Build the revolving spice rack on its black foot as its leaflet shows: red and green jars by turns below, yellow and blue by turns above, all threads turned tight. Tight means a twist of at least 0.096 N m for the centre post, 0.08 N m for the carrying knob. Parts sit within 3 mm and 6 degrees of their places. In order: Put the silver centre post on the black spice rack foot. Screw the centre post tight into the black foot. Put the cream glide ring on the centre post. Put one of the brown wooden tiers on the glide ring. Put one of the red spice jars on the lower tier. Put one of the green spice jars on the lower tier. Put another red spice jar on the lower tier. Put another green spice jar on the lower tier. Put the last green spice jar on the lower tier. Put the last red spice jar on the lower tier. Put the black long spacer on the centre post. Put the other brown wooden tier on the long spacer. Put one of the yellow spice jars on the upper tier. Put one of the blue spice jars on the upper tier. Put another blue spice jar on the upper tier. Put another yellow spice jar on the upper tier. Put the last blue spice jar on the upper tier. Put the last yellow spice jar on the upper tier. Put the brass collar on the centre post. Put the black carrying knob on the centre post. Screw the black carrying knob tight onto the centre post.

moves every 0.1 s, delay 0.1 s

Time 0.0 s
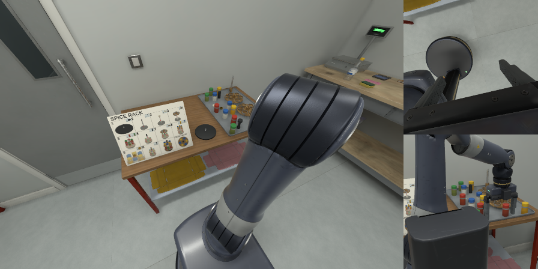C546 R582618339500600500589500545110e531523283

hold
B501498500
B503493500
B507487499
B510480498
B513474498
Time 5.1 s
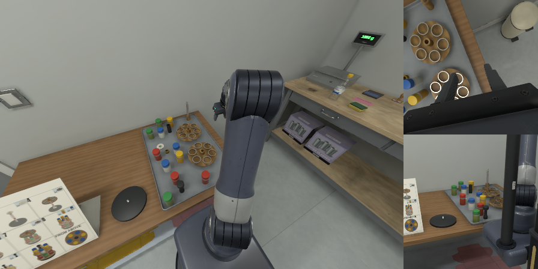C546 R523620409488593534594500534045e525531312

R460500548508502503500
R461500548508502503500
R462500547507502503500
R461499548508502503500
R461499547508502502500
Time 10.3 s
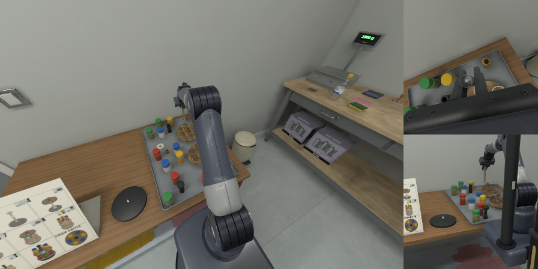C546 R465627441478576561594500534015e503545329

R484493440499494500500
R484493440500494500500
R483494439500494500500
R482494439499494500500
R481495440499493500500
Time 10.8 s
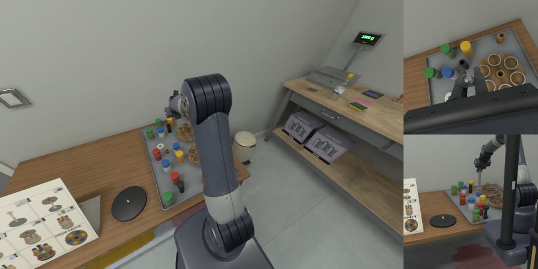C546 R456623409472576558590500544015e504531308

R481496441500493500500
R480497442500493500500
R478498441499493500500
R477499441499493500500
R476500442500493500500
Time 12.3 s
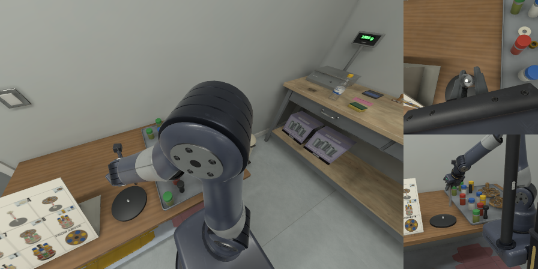C546 R416629318453577544567499574015e501525277

R484514474499496501500
R490515484499498501500
R496510493
R499503498500499500500
hold
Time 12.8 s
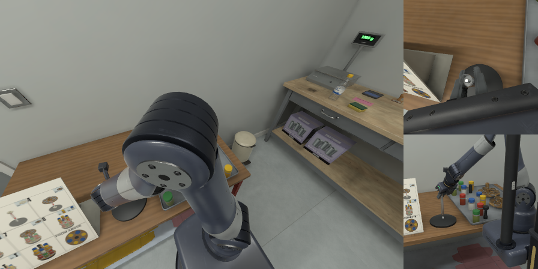C546 R409635308450577541563500577015e494527276

hold
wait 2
R501500501
hold
R502499501
R502499501
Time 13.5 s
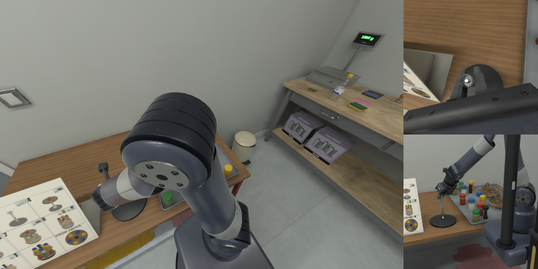C546 R409636308450577541563500578015e494527277

hold
hold
R501500499
R502501498
R503501497
R503502498
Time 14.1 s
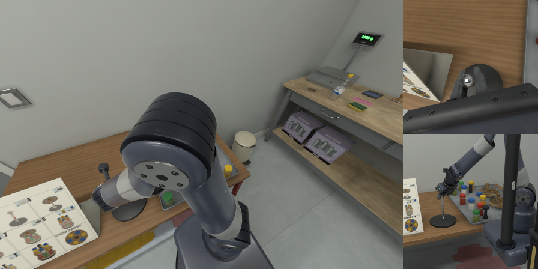C546 R410636308450577541563500578015e493527276

R502502499
R502502499
R501503500
R501503500
R501504500
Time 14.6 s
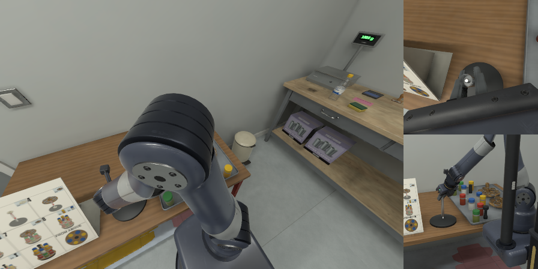C546 R410638307450577541563500578015e492527276

R501504500
R501503500
hold
R502500499
hold
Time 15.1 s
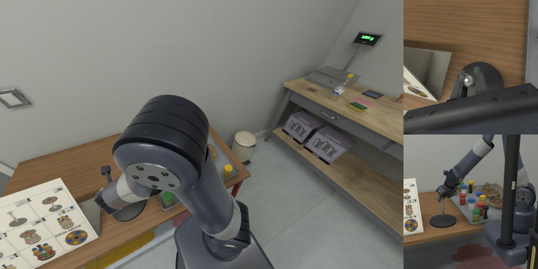C546 R410639307450577540563500578015e491528277

hold
R501499500500500500500
hold
hold
hold
R501499500
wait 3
R501499500500500500513
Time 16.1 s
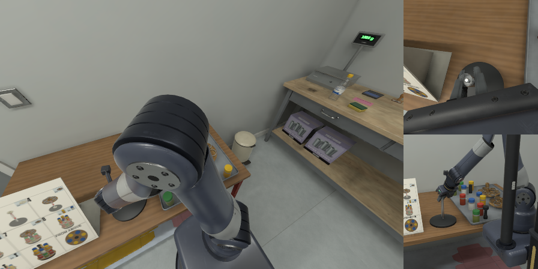C546 R410639308450577540563500578015e491528277

hold
hold
hold
R501500500500499500500
R502501499499493498500
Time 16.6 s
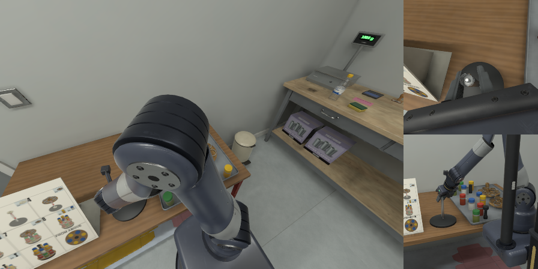C546 R410639307450577540563500578028e491528277

R502502498497487496500
R502501498497484495500
R501500498498485496500
R501500498498486496500
R501500498498487496500
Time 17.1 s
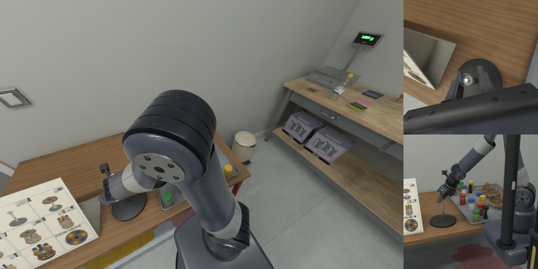C546 R410640306448582525543499590028e493527279

R501500498499486495500
R501500498499486495500
R501500498498486495500
R501500498498482494500
R503501497499473491500
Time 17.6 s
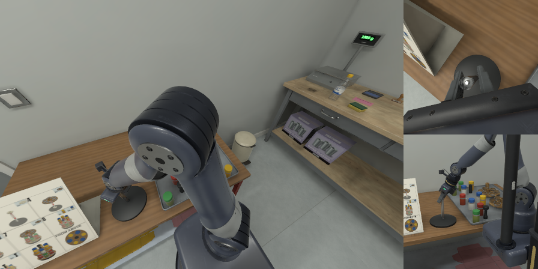C546 R410640305452587509519500598028e493527282

R503501496500465488500
R504500497502461486500
R505501498505457485500
R506501500508456486500
R506500501510455486500
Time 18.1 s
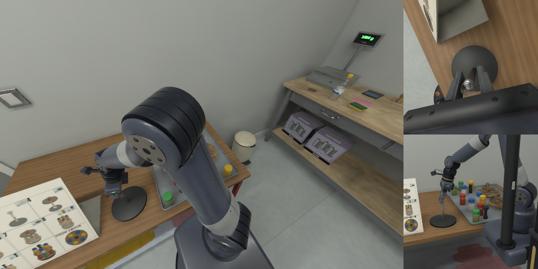C546 R412641304477596487450499587028e485531287

R505500502512456488500
R504500503513455491500
R503499502510454495500
R502499501505453498500
R501500501502453500500
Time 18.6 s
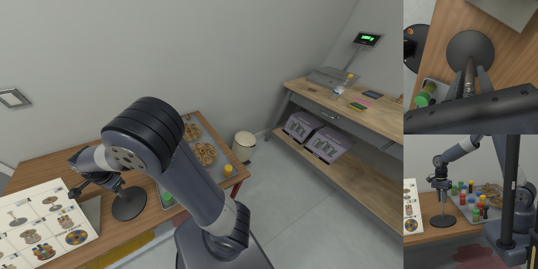C546 R413641305500600499402500519028e480533285

R501500500501453500500
R501499500500453500500
R501499500500454500500
R501499500500463500500
R501499500500472500500
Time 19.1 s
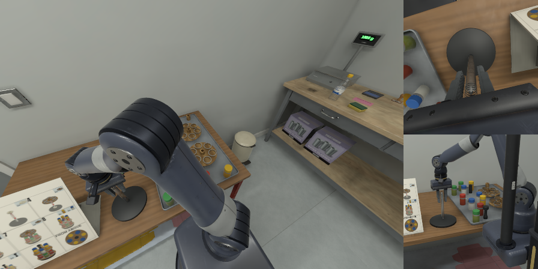C546 R413641305501600500422500438028e480533285

R501499500500485501500
hold
R501500500500500500500
hold
R501499500500500500479
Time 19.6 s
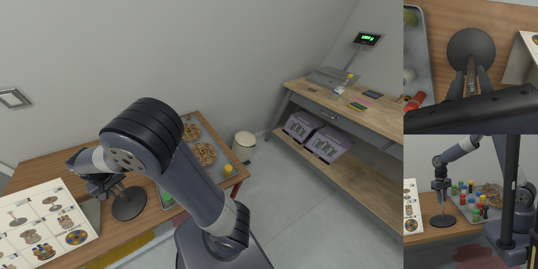C546 R413641305500600500435500424028e480533285

hold
R501499500
hold
hold
hold
hold
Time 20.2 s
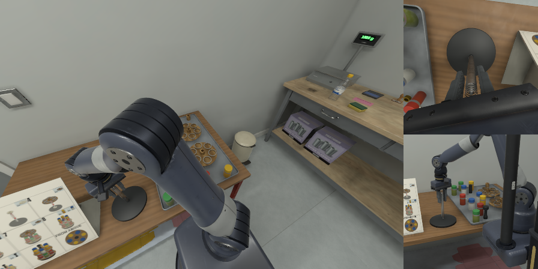C546 R413641305500600500435500424020e480533285

hold
hold
hold
R502500501500517500500
R502500501500535500500
R502500501500548500500
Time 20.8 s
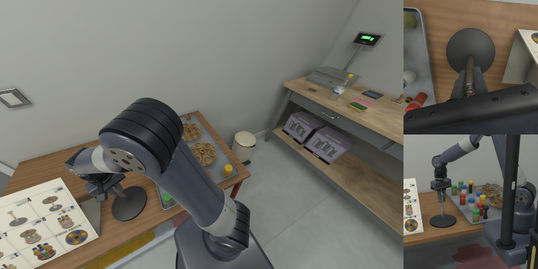C546 R413641305500600500423500436015e480533285

R502500501500556500500
R501500501500559500500
R501500501500559500500
R501500501500560501500
R501500501500559501500
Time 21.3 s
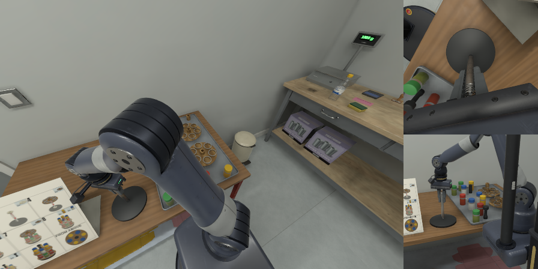C546 R413641305500600500406500534015e480533285

R500500501500559500500
R500500501500560500500
R500500501500559501500
R500500501501559501500
R500500502501558501500
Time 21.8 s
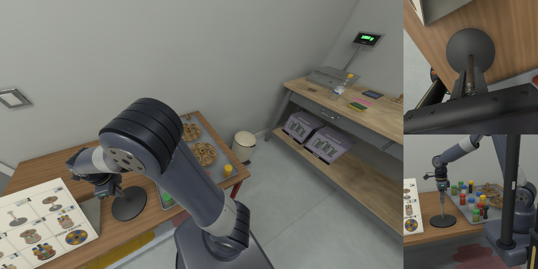C546 R414641305500600500487500599015e480533285

R500500502500559501500
R500500502501559501500
R500500502501559500500
R500500503501559500500
R500500503501559500500
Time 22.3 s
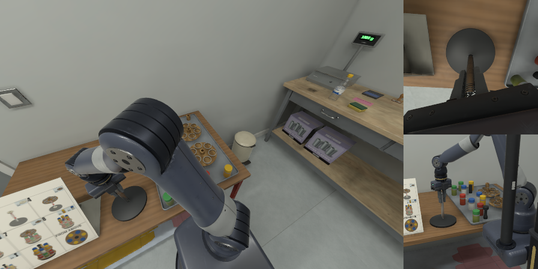C546 R414641304500600499583500556015e480533285

R500500503501559500500
R501500503501559500500
R501500503501559500500
R501500503501558500500
R501500503501559500500
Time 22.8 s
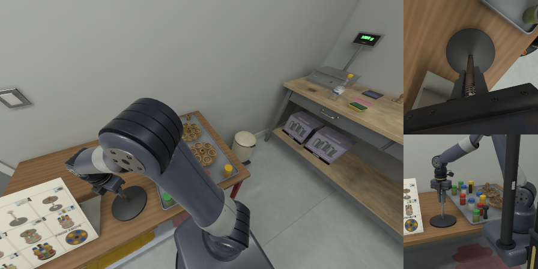C546 R413641304500600499588500453015e480533285

R502500503501559500500
R502500503501551500500
R502500503501542500510
R502500502501526500508
hold
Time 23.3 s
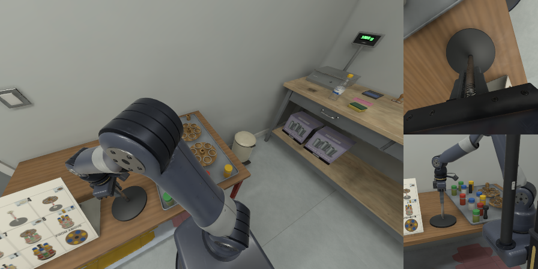C546 R413641305500600500521500402021e480533285

hold
R501499500500497500500
R501499500500483500500
R501499500500466500500
R501499500500453500500
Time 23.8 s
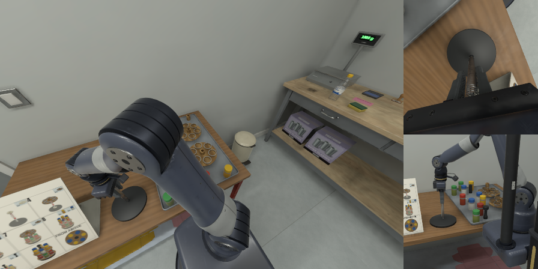C546 R413641305500600500523500403023e480533285

R501499500500445500500
R501500500500442500500
R501500500500442500500
R501500500500442500500
R501499500500441500500
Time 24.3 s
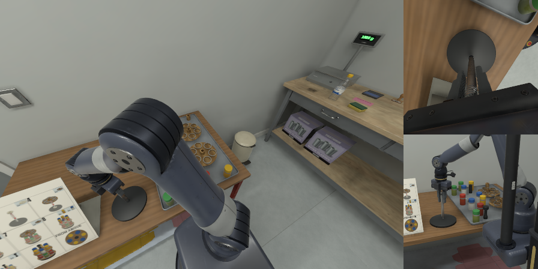C546 R413641305500600500597500477023e480533285

R501499500500442499500
R501499500500443499500
R501500500500441500500
R501499500500441500500
R501499500500441500500
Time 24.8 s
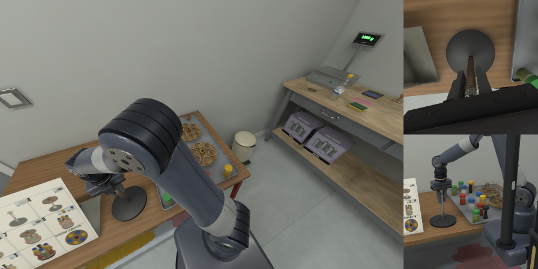C546 R413641305500600500565500576023e480533285

R501499500500441500500
R501500500500442500500
R501499500500442500500
R501499499500441500500
R501499500500441500500
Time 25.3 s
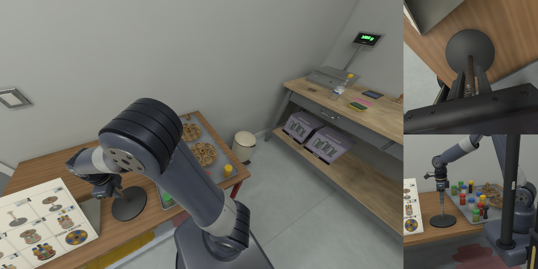C546 R413641305500600500461500592023e480533285

R501500500500442500500
R501500500500442500500
R501499500500441500500
R501499500500442500500
R501499500500441500500
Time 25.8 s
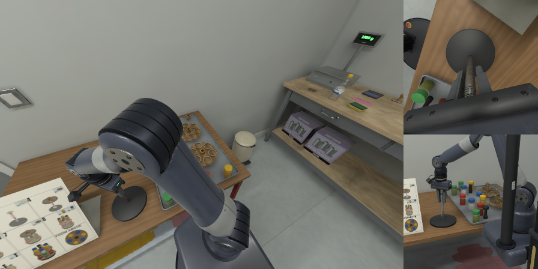C546 R413641305500600500400500509023e480534285

R501500500500442500500
R501499500500450500500
R501499500500457500484
R501499500500475501500
hold
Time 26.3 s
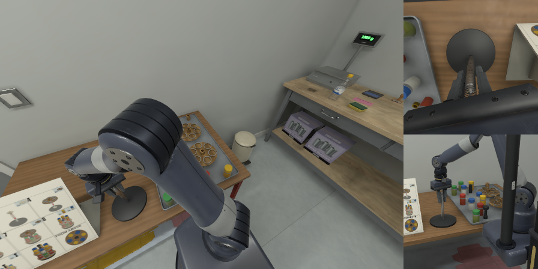C546 R413641304500600500433500426016e480533285

hold
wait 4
R501500499
hold
hold
R501500499500517500500
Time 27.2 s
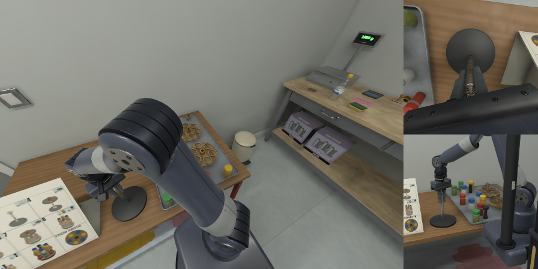C546 R413641304500600500435500424015e480533285

R501500499500535500500
R502500499500548500500
R501500499500555500500
R501500499500559500500
R501500499500559500500
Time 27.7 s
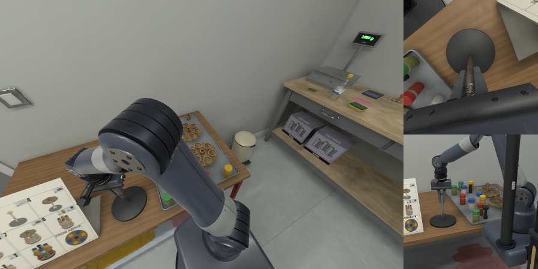C546 R413641304500600500400500502015e480533285

R501500499500559500500
R501500499500560500500
R501500499500560500500
R500500499500559500500
R500500499500560500500
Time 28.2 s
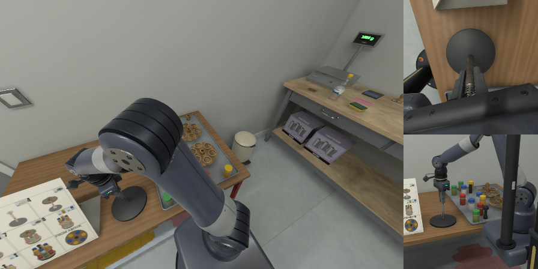C546 R413641304500600500456500590015e480533285

R500500499500559500500
R500500499500559500500
R500500500500560500500
R500500500500559500500
R500500500500558500500
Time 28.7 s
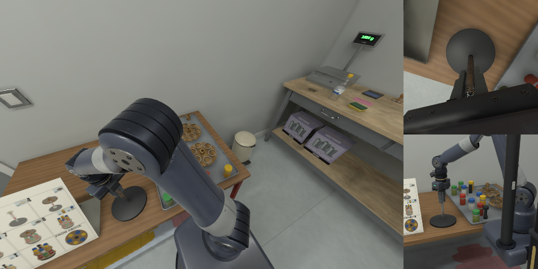C546 R413641304500600500551500586015e480533285

R500500500500559500500
R500500500500560500500
R501500500500558500500
R501500500500558500500
R501500500500559500500
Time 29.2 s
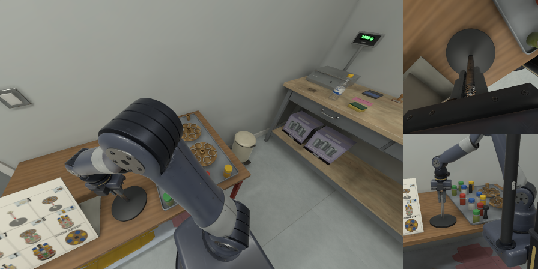C546 R413641304500600500599500483015e480534285

R501500500500559500500
R501500500500559500500
R501500500500557500500
R501500500500551500500
R502500500500543500510
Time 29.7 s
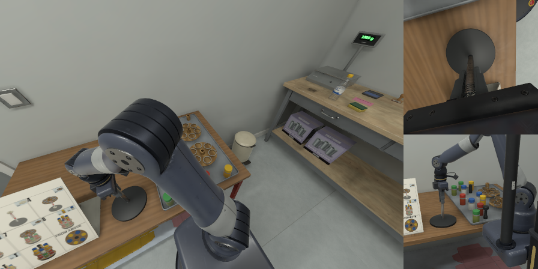C546 R413641304500600500534500406015e480534285

R502500500500525500508
hold
hold
R501499500500497500500
R501499500500483500500
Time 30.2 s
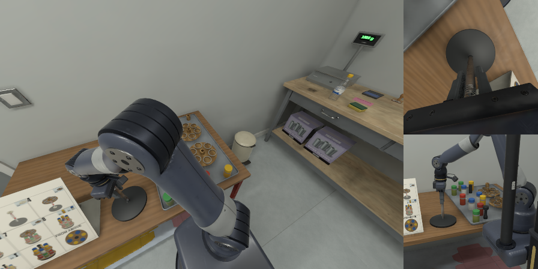C546 R413642304500600500514500401023e480534285

R501499500500466500500
R501499500500453500500
R501499500500446500500
R501499500500443500500
R501500500500441500500
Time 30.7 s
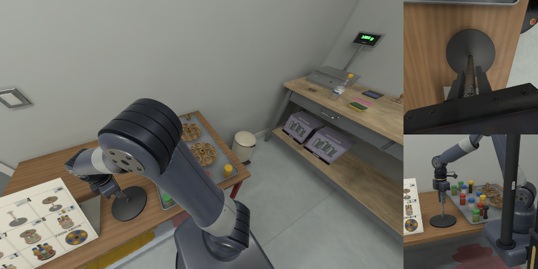C546 R413641304501600500585500447023e480534285

R501500500500442500500
R501500500500441500500
R501499500500441500500
R501499500500441500500
R501499501500441500500
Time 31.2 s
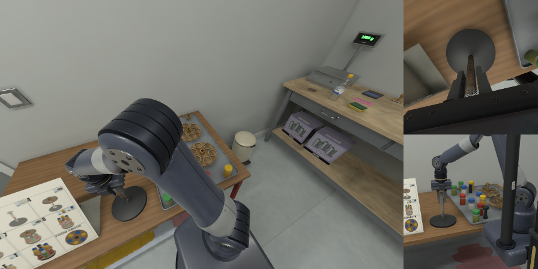C546 R413642304500600500591500541023e480533285

R501500501500442500500
R501500500500442499500
R501499499500441499500
R501499500500441500500
R501499500500442500500
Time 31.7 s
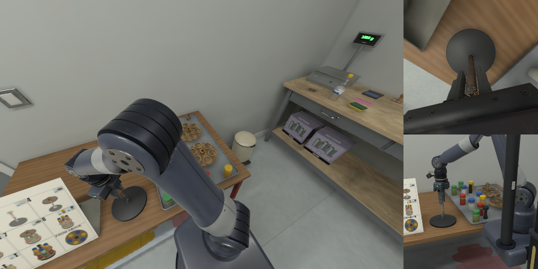C546 R413642304500600500494500600023e480533285

R501499500500441500500
R501500500500443500500
R501500501500441500500
R501499500500441500500
R501499500500441500500
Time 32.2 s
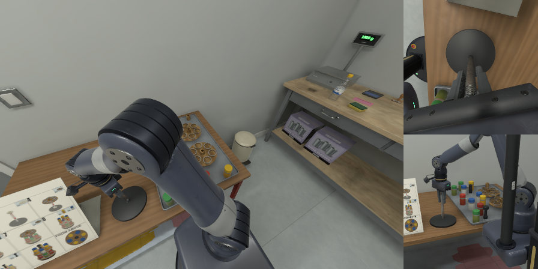C546 R413642304500600500409500541023e480534285

R501499500500441500500
R501499500500441500500
R501499500500443500500
R501500500500448500500
R501500500500458500484
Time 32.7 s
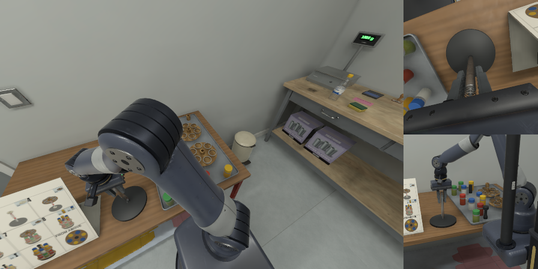C546 R413642304500600500420500440023e480534285

R501499500500476500500
hold
R501499500500499501500
hold
hold
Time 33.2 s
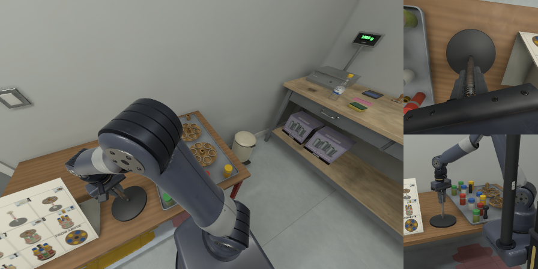C546 R413642304500600500435500424015e480534285

R501499500500517500500
R501499500500536500500
R501499500500548501500
R501499500500555501500
R501499500500557500500
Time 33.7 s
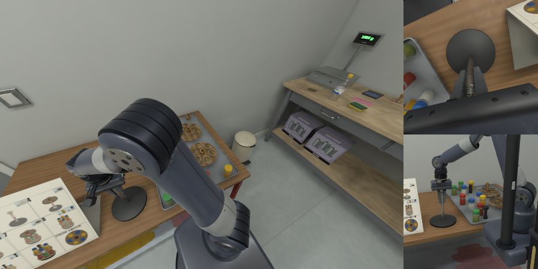C546 R413642304500600500402500480015e480534285

R501499500500559500500
R501499500501558500500
R501499500501560500500
R501499500500558500500
R501499500500559500500
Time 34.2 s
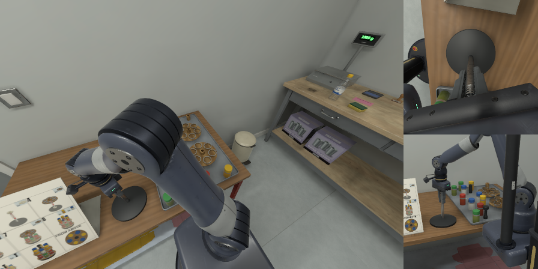C546 R413642304500600500438500579015e480534285

R501499500501558500500
R501499500500558500500
R501499500500559500500
R501499500500559500500
R501499500500558500500
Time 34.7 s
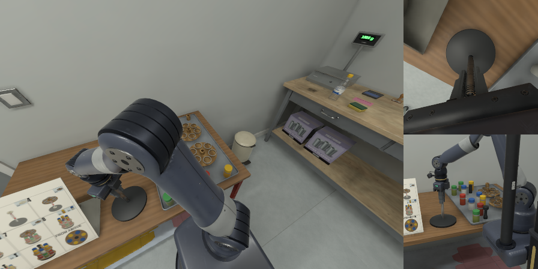C546 R413642304500600500532500595015e480534285

R501499500500558500500
R501499500500559500500
R501499500500559500500
R501499499500559500500
R501499499500558500500
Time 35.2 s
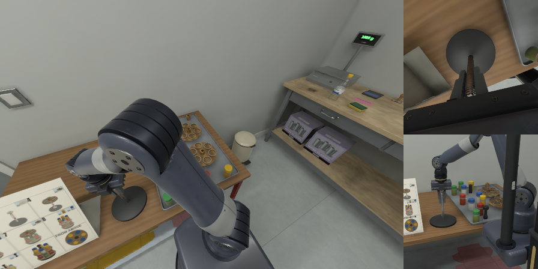C546 R413642304500600500600500504015e479534285

R501499500500558500500
R501499500500558500500
R501499500500559500500
R501499499500558500500
R501499499500552500500
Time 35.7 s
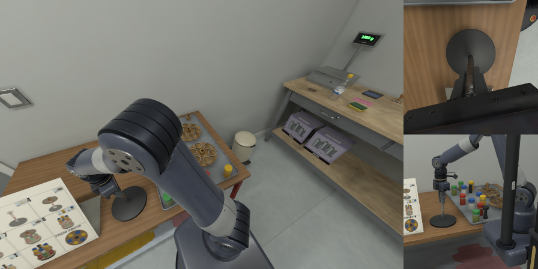C546 R413642304500600500559500419015e479534285

R501499500500541500510
R501499500500524500508
hold
hold
R501500500500497500500
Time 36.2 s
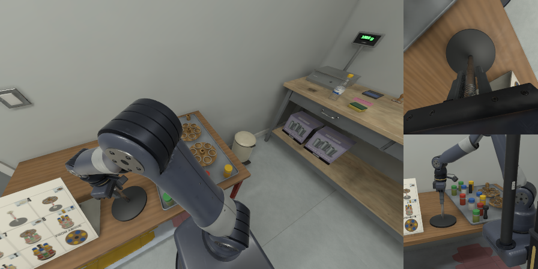C546 R413642304500600500513500401023e479534285

R501500500500483500500
R501499500500466500500
R501499500500453500500
R501499500500446500500
R501499500500442500500
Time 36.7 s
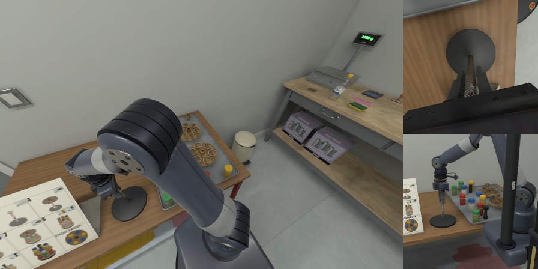C546 R413642304501600500571500430023e479534285

R501499500500442500500
R501500500500442500500
R501500500500441500500
R501499500500441500500
R502499500500441500500
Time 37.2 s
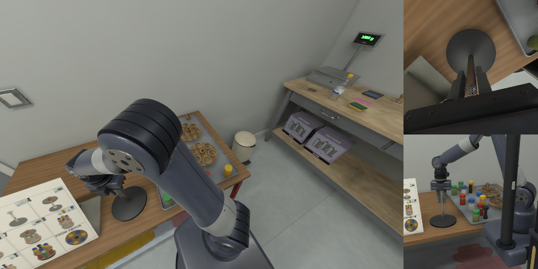C546 R413642304500600500595500530023e480534285

R502499500500441500500
R501500500500441499500
R501500500500441499500
R501500500500441500500
R501499500500442500500
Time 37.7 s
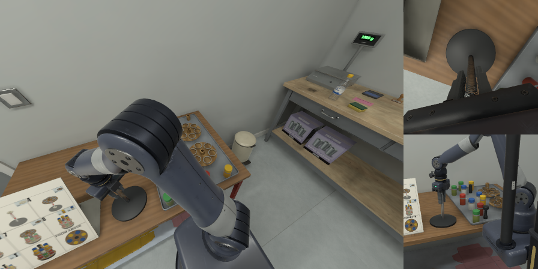C546 R413642304500600500516500599023e480534285

R501499500500441500500
R501499500500441500500
R501499501500441500500
R501499500500442500500
R501500500500442500500
